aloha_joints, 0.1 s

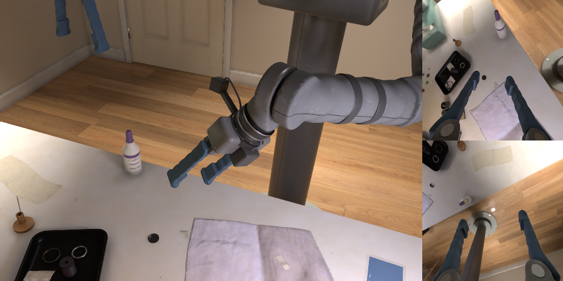R joints 90 53 -78 91 135 -127 88, 560 -344 288, 0 0 -100, -10 -100 0, 124. L joints 54 19 -48 75 -134 89 -106, 649 15 133, 14 -58 -80, -86 33 -40, 64. Camera 1079 330 607, -68 -43 -59, -55 84 1
[0.945, 0.338, -0.845, 1.302, -2.344, 1.545, -1.856, 0.52, 1.564, 0.933, -1.366, 1.589, 2.354, -2.213, 1.537, 1.00]

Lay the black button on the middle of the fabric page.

[0.886, 0.234, -0.757, 1.144, -2.369, 1.381, -1.761, 0.52, 1.564, 0.934, -1.365, 1.589, 2.354, -2.212, 1.536, 1.00]
